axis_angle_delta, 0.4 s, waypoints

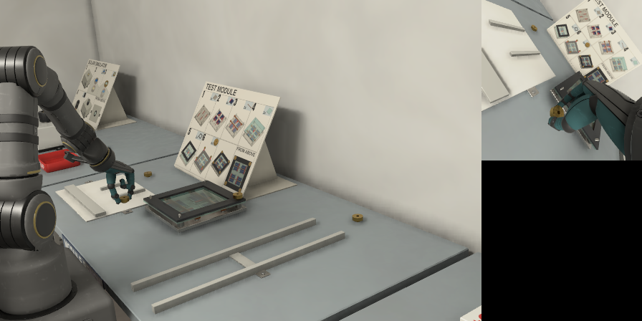R 357 306 68, -1 -1 -100, 97 24 -1, 12, tips 13 21 104, 13 54 105, 6 37 53. Base. Camera -78 -994 565, 50 81 -30, 84 -54 -8

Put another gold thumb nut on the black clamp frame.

position: 2.5 0.2 0.5; rotation: 0.01 0.00 1.00 32.7; gripper: 0.0; thumb: 0.1 0.9 -0.2; index: 0.2 -0.8 -0.2; middle: 0.0 0.0 0.0
base: 0.1 -0.1 0.0
